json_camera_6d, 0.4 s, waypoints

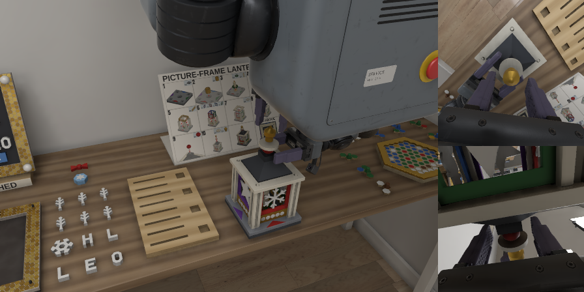R 134 11 957, -92 20 -34, 39 52 -76, 64. L 126 -57 908, -2 83 55, -86 -30 41, 50. Base. Camera 749, 2 -83 -55
{"right": {"position": [0.134, 0.011, 0.957], "rotation": [-0.024, 0.834, 0.551, 0.391, 0.515, -0.762], "gripper": 0.064}, "left": {"position": [0.126, -0.057, 0.908], "rotation": [-0.509, 0.468, -0.723, -0.861, -0.296, 0.415], "gripper": 0.050}, "base": [0.000, 0.000, 0.000]}

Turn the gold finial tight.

{"right": {"position": [0.134, 0.011, 0.959], "rotation": [-0.023, 0.831, 0.556, 0.386, 0.521, -0.761], "gripper": 0.030}, "left": {"position": [0.126, -0.039, 0.920], "rotation": [-0.510, 0.468, -0.722, -0.860, -0.296, 0.416], "gripper": 0.025}, "base": [0.000, 0.000, 0.000]}
